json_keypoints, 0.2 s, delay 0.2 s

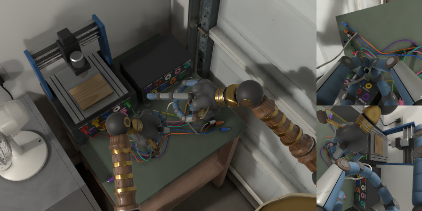R 686 -239 1166, 65 50 -57, 74 -59 33, 0, tips 0 -6 164, 126 0 173, 0 9 164, -115 0 177. L 710 -204 960, -4 -60 -80, -64 63 -44, 8, tips 0 11 178, 12 0 178, 0 -17 178, -15 0 179. Base. Camera 157 167 2301, 42 -27 -87, -58 -81 -3
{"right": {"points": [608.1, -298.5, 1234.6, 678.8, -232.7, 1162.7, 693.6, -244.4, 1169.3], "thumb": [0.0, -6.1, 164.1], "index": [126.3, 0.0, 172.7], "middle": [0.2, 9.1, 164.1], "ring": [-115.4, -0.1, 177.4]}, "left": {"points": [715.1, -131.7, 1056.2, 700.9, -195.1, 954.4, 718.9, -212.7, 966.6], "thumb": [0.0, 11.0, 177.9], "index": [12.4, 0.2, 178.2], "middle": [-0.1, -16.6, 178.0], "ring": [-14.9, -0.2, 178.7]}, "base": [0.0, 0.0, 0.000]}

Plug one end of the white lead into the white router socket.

{"right": {"points": [602.1, -307.6, 1226.8, 677.8, -243.0, 1157.7, 700.1, -264.6, 1169.9], "thumb": [0.0, -18.9, 161.9], "index": [138.7, 0.0, 163.8], "middle": [0.2, 20.0, 161.9], "ring": [-138.7, -0.1, 163.6]}, "left": {"points": [716.0, -133.8, 1058.8, 707.1, -195.7, 955.9, 719.2, -208.9, 964.7], "thumb": [0.0, -9.1, 164.1], "index": [-16.5, -0.3, 157.3], "middle": [0.1, 14.0, 157.2], "ring": [15.8, 0.0, 157.0]}, "base": [-0.1, 0.0, 0.000]}
